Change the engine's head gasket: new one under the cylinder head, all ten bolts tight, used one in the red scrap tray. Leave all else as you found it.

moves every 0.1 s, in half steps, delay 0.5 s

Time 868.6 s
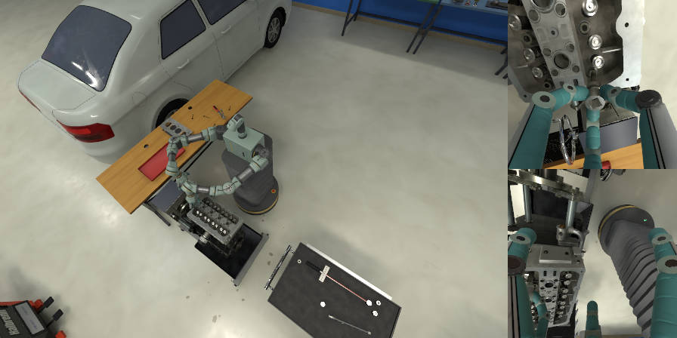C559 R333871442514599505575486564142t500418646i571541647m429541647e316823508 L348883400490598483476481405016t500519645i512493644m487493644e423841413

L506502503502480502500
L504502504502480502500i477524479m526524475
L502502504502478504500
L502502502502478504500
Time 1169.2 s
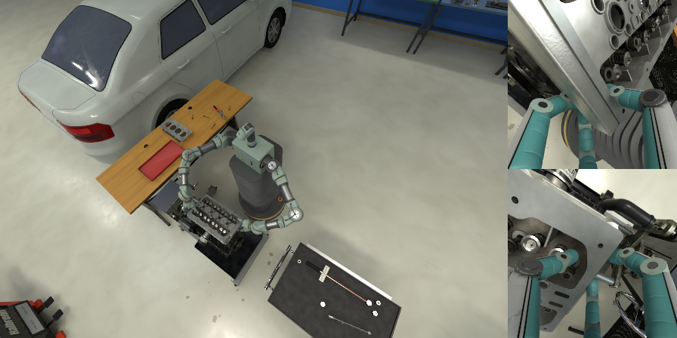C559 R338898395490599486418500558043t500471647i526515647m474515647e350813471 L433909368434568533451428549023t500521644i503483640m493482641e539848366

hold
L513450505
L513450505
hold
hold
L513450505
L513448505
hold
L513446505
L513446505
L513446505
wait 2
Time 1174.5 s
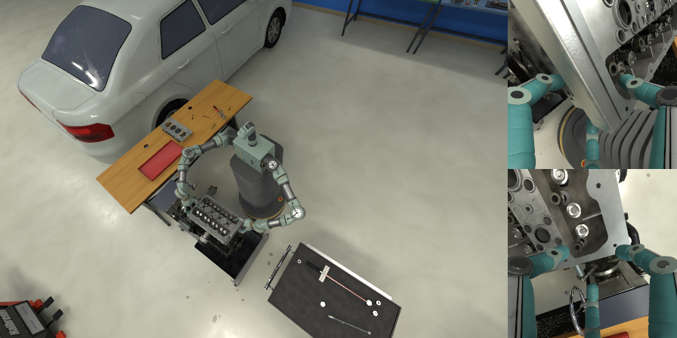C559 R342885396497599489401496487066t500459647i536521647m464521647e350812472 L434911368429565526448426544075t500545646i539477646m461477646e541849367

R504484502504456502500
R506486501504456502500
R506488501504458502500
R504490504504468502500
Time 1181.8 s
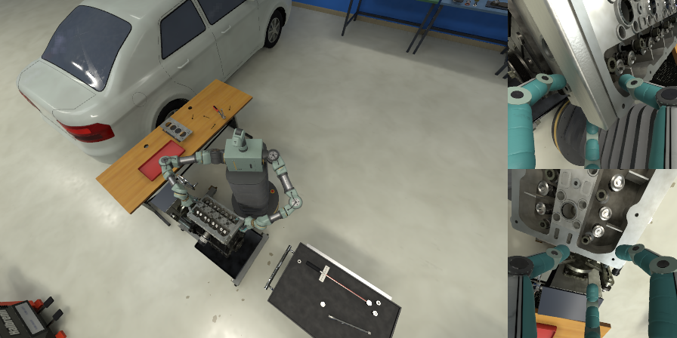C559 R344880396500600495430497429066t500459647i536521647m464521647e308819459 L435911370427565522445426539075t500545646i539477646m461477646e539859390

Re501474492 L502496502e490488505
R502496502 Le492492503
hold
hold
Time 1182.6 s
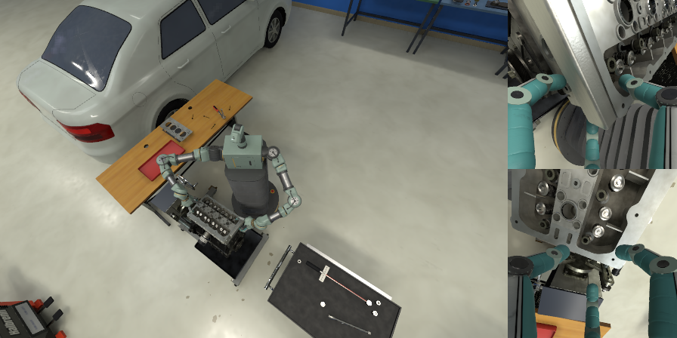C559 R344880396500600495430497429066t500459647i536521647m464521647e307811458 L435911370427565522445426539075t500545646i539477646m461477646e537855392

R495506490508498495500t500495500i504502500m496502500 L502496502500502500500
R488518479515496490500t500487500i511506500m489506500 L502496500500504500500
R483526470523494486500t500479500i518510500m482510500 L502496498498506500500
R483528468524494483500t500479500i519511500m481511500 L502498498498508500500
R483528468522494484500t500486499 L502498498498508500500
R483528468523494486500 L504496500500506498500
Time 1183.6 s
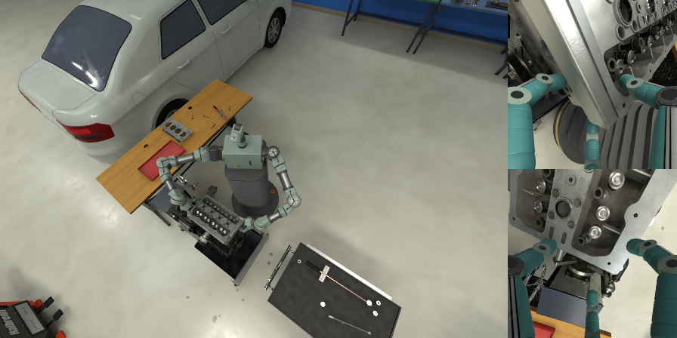C559 R341884391509599509432512427110t500436647i554531647m446531647e310810448 L435911369428565524447426542075t500545646i539477646m461477646e536855391

R482528466523494486500
R485528467523494486500e551548414
R483528468523494486500e559562413 Le496500498
R485526471523494486500e568570417
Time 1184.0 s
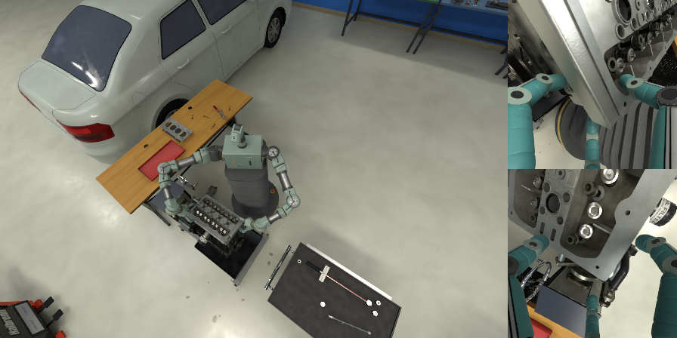C559 R338889386516596521436527428118t500433646i558533647m442533647e313812440 L435911369430566526448427543075t500545646i539477646m461477646e535854390

R490518481
hold
hold
hold
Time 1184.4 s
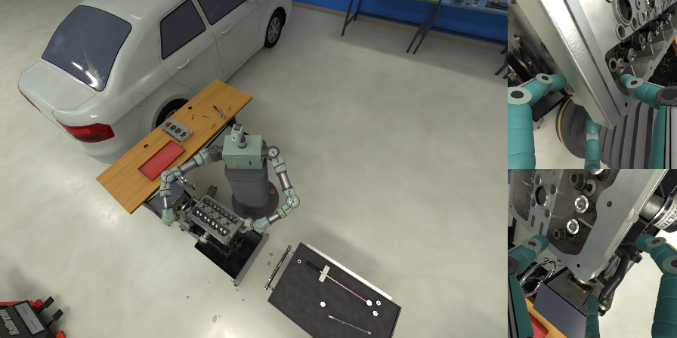C559 R335894380524590535442542430118t500433646i558533647m442533647e320817427 L435911369430566527448427544075t500545646i539477646m461478646e534855390

L502496504
hold
hold
hold
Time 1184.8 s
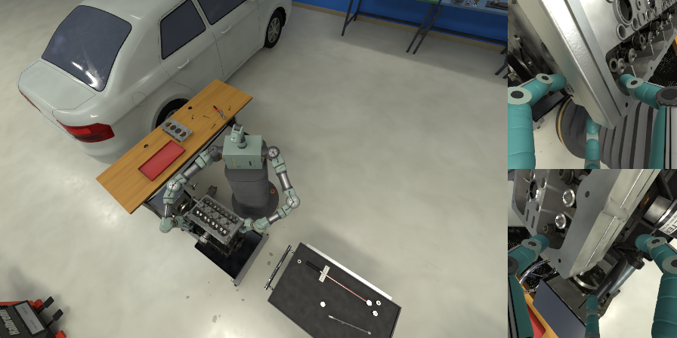C559 R332899376529584545447553434118t500433646i558533647m442533647e328826416 L435911369430566527448427544075t500545646i539477646m461477646e534854390

hold
R504496504
R506496503 L504498504
R506496503
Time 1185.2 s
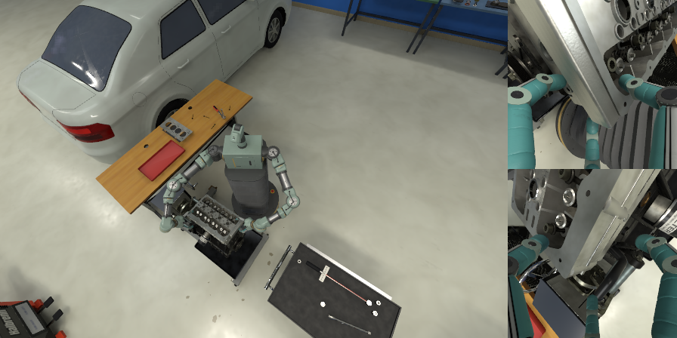C559 R332898376529585545447553434118t500433646i558533647m442533647e328826416 L435911369430566527448427544075t500545646i539477646m461478646e534854390

L504498502
hold
hold
hold
R507508511
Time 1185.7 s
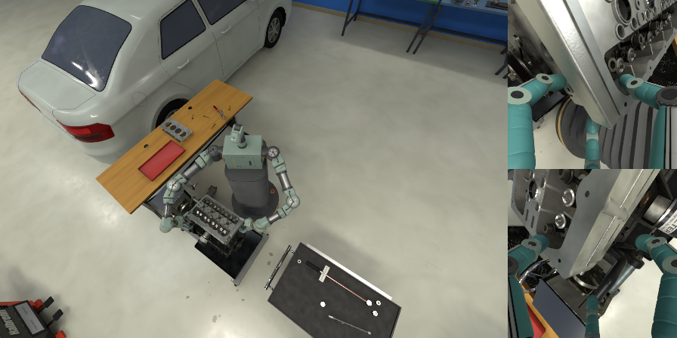C559 R333898376529585545447553434118t500433646i558533647m442533647e328826416 L435911369430566527448427544075t500545646i539477646m461478646e534854390

R510520519e495522507
R513532527e490530515 L500496504
R511532527 L498496504
R510526521
R508518515
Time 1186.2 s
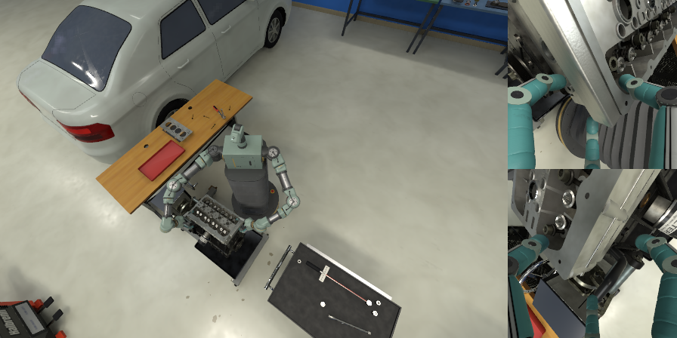C559 R333899376529585545447553434118t500433646i558533647m442533647e328826417 L436911369430566527448427544075t500545646i539477646m461478646e535854390

R507512511
R507510509
R507506507
hold
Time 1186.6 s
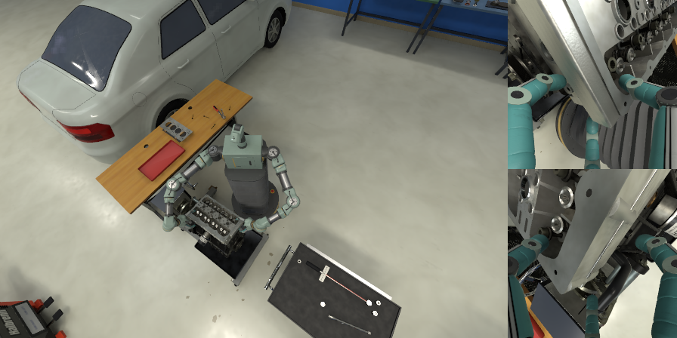C559 R335904380528585545447553434118t500433646i558533647m442533647e326829420 L435911369430566527448427544075t500545646i539477646m461478646e535854390

hold
hold
Rt500507501i496498500m504498500 Lt500495500i496502500m504502500
hold
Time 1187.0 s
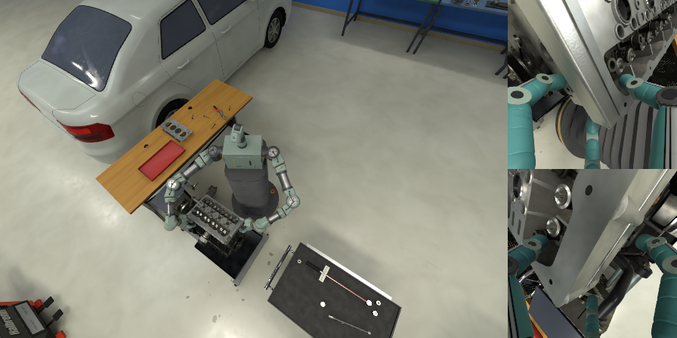C559 R335907381528585545447553434118t500433646i558533647m442533647e325830421 L435911369430566527448427544075t500545646i539477646m461477646e534854390

Rt500505500 Lt500495500i496502500m504503500
Ri496498500m504498500 Lt500495500i496502500m504503500
Ri496498500m504498500 Lt500495500i496502500m504502500
Rt500501500i496498500m504498500 Lt500495500i496502500m504502500
Rt500502500i496498500m504498500 Lt500495500i496502500m504502500
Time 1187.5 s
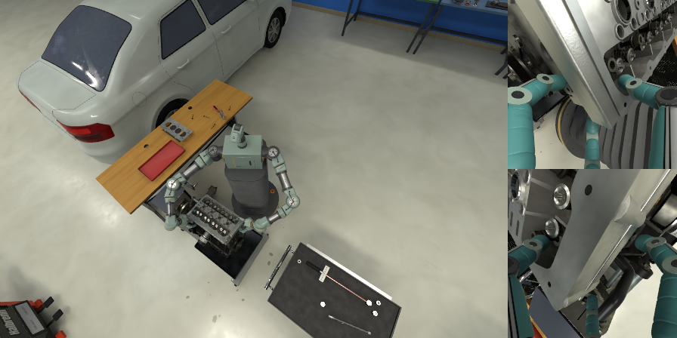C559 R336907382529585545447553434111t500438647i555532647m444532647e325831421 L435911369430566527448427544069t500542646i537479646m464479646e534854390

Rt500503500i496498500m504498500 Lt500495500i496503500m504502500
Rt500503500i496497500m504497500 Lt500495500m504502500
Rt500503500i496497500m504497500 Lt500501500i497502500m504502500
Rt500503500i496497500m504497500 Lt500501500i496502500m504502500
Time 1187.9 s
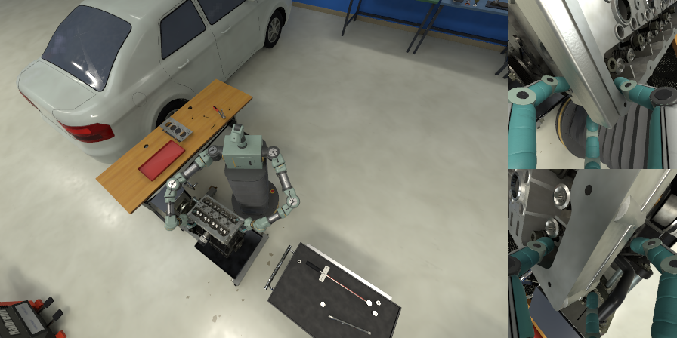C559 R336907382529585545447553434104t500439647i552530647m448530647e324831421 L435911369430566527448427544060t500537646i533481646m467481646e534854390

Rt500503500i496498500m504498500 Lm504502500
Rt500504500i496498500m504498500 Li496502500m504503500
Ri496498500m504498500 Li497502500m499500500
Rt500504500i496498500m504498500 Li497502500
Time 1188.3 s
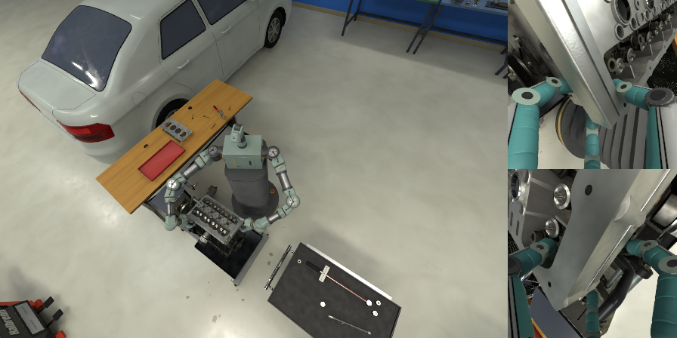C559 R336907382529585545447553434096t500442647i547528647m453528647e324831421 L435911369430566527448427544049t500532647i529483646m472484646e534854390

Rt500505500i496497500m504497500 Li497502500
Rt500505500i496497500m504497500 Li497502500
Rt500505500i496497500m504497500 Li497502500
Rt500505500i495498500m505498500 Li496502500
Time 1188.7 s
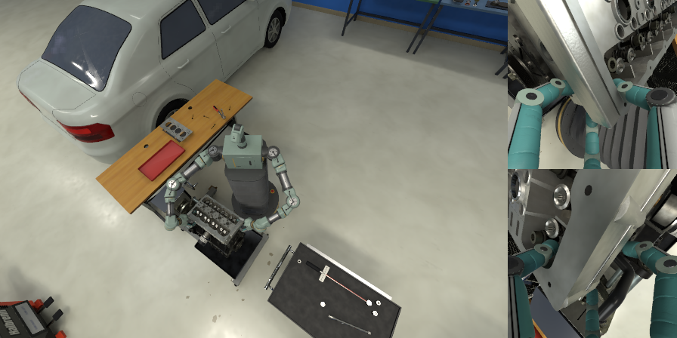C559 R336907382529585545447553434086t500446647i543525647m457525647e325831421 L435911369430566527448427544045t500533647i525485646m475485647e534854390

Rt500505500i495498500m505498500 Li496503500
Rt500505500i495498500m505498500 Li496503500
Rt500505500i495497500m505497500 Li495504500
Rt500505500i495497500m505497500 L500498504500502500500
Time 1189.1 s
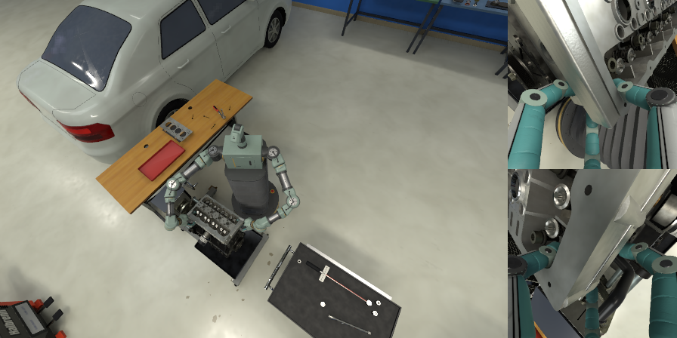C559 R336907382529585545447553434075t500452647i538522647m461522647e325831421 L435911369430566527448427544044t500533647i522487646m473484647e534854390

Rt500505500i495497500m505497500 Li494505499
Rt500499500i495497500m505497500 Li494505499
Rt500498500i495497500m505497500 Li493505499
Ri495497500m505497500 Li493506499
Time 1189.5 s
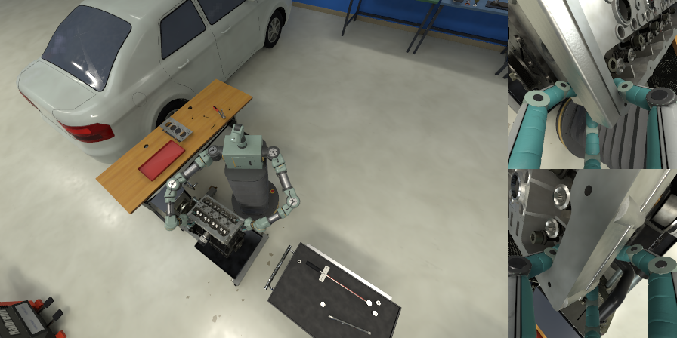C559 R336907382529585545447553434063t500458647i533519647m467519647e325831421 L435911369430566527448427544043t500534647i520487647m473485647e534854390

Ri495497500m501500500 Li493507498
Ri495497500 Li492507498
Ri495497500 Li492508498
Ri495497500 Li492508498
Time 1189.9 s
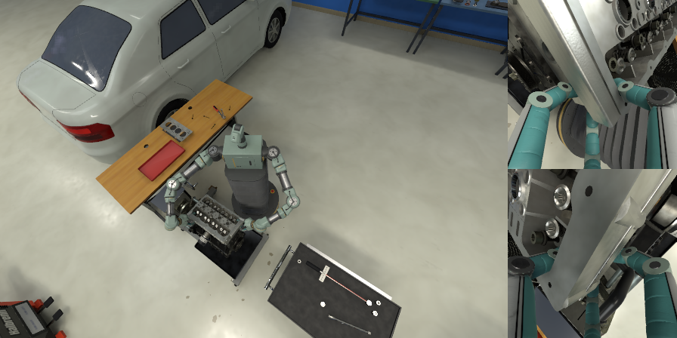C559 R336907382528585545447553434052t500460647i527516647m473516647e324831421 L436911368430566527448427544042t500534647i518488648m473485647e534854390

Ri495497500 Li492509498
Ri495496500 Lt500499500i491509497
Ri495496499 Li490509497
Ri494496499 Lt500493498i487511492m507504498
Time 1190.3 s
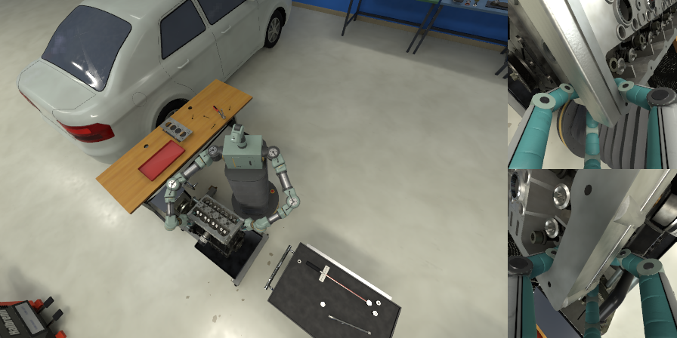C559 R336907382528585545447553434048t500459647i521513647m473516647e324831421 L436911368430567526447427544041t500535647i515488649m473485647e534854390

Ri496497499 Lt500478493i472520479m524514489
Rt500514497i483489490m517490493 Lt500466484i462527462m536521476
Rt500528491i469481476m532481481 Lt500464482i465528461m533520474
Rt500536485i460475462m538477471 Lt500467483i473527467m525518479
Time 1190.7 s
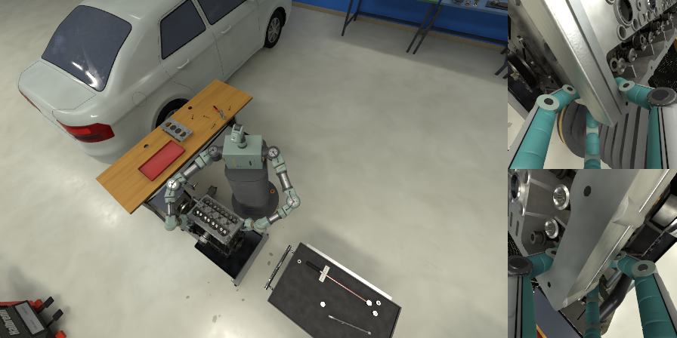C559 R336907381529585544447553434046t500459647i517511648m473516647e324831421 L436911368430567526447428544040t500536647i512488650m473485647e535854390

Rt500532486i460475462m535477472 Li473527468m524518480
Rt500526489i462475464m530477475
Rt500522491 L503498506504500504500
hold
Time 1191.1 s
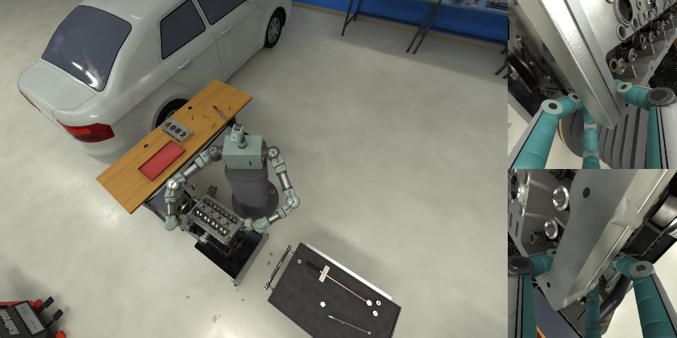C559 R336907381529585544447552433039t500462646i516510647m478514646e324830421 L435911368430567526447428545022t500531645i498490642m488490641e534854390

hold
hold
Rt500522492i462476464m531477474
hold
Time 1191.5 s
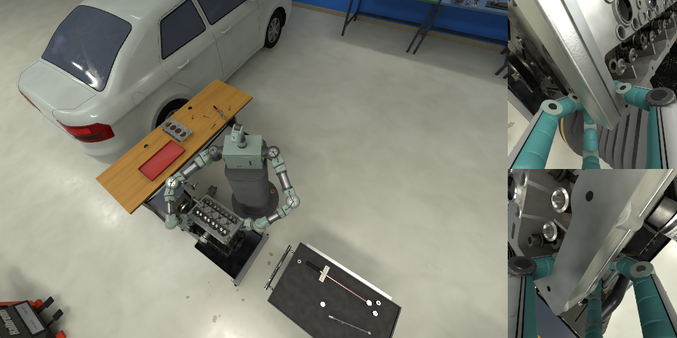C559 R336907381528587540446549431029t500471642i514510646m483514644e323830424 L435911368431568526447429546022t500530645i498489642m488489641e534853390

Rm532476473
hold
hold
hold
hold
Rt500521493i462477464m532476472
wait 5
Rt501521493i461478464m531475471
hold
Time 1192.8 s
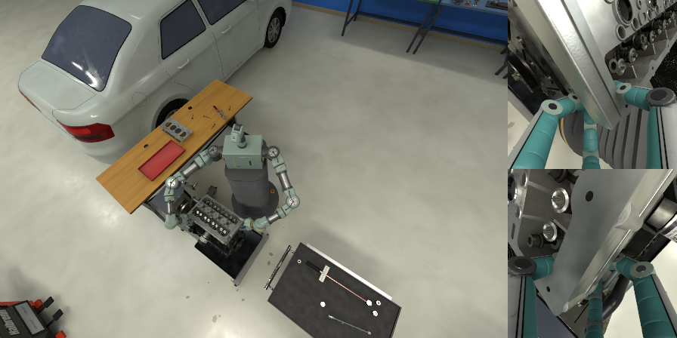C559 R336908381529587540447550431030t500471642i513511646m484516645e323830424 L435911368431568525447429546022t500530645i498489642m488489641e534853390

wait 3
R495488507 L503494506
R495484507 L503490508
R495478507 L503486506
R494474505t501520494m532474470 L503482506
R494470505t500523490i463475465m531475472 L505478506
R494466505 L505474506
R494460505 L505472506
R494456505 L505468506
R494452505 L504466504
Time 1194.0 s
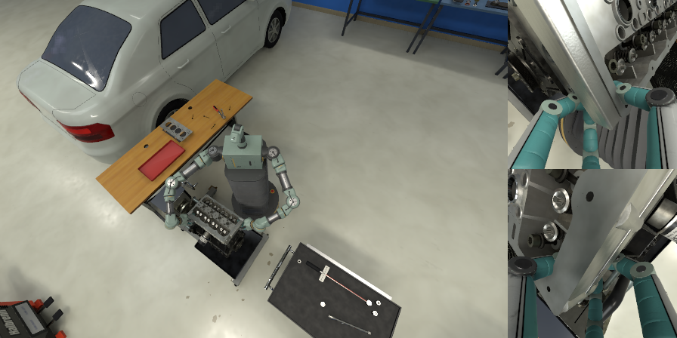C559 R337907381530587540447550431030t500471643i513511646m484516646e322830424 L435911368431568526447429546022t500529645i498489642m488489641e534853390

R494450505m531472470 L506462503
R494450505
hold
hold
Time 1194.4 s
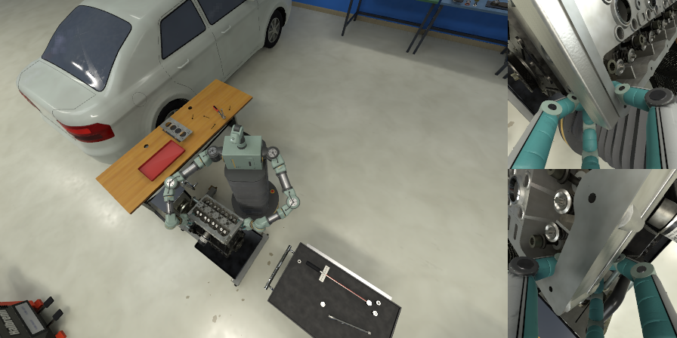C559 R337907381529587541447550432030t500474642i514513647m484518646e321829425 L435911369432568526447429546023t500528644i498488643m488488641e535853390

hold
R494454503510498499500 L508462501
R494450503 L508460501
R494448503 L508456501
